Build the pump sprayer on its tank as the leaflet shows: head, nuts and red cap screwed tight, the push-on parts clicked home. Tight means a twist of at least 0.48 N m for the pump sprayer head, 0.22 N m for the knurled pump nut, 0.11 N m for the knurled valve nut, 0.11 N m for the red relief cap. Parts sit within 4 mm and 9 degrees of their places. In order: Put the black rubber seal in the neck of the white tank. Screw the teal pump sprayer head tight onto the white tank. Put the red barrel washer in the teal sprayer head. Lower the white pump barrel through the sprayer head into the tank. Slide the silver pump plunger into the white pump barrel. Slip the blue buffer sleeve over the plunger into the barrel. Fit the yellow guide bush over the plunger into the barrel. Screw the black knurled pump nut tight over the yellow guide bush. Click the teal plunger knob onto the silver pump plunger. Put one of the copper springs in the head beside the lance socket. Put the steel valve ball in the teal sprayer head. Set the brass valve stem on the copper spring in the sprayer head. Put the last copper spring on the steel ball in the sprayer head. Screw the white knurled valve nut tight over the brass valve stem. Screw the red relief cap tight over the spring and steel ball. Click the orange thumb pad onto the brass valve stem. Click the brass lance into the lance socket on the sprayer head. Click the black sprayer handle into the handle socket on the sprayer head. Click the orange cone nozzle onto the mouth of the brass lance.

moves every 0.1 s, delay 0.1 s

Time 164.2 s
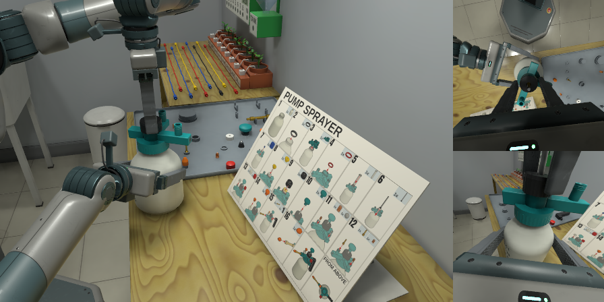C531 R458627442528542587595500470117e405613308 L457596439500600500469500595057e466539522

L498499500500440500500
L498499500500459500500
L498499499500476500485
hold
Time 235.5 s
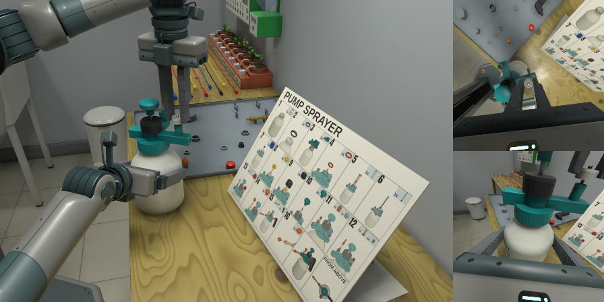C531 R458627442528542587595500469117e405614308 L473591435500600500592500461025e464529519

L499505500
hold
hold
L499501499
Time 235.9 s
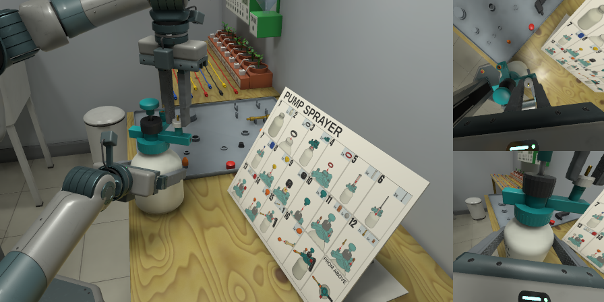C531 R458627442528542587595500469117e405614308 L473593435500600500592500460025e465530519

hold
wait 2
L499501500500516500500
L499501500500534500500
L499501500500554500500
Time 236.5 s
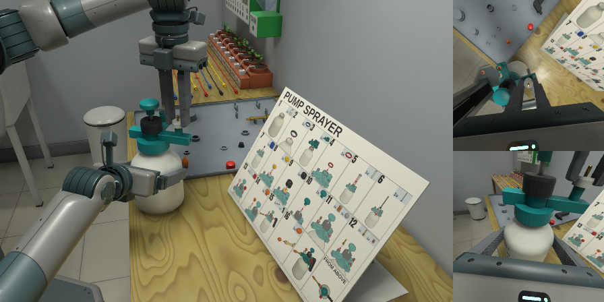C531 R458627442528541587595501469117e405614308 L473593435500600500589500455025e465530519

L499501500500567500500e504512498
L499501500500575500500
L499501500500579500500
L499501499500580500500
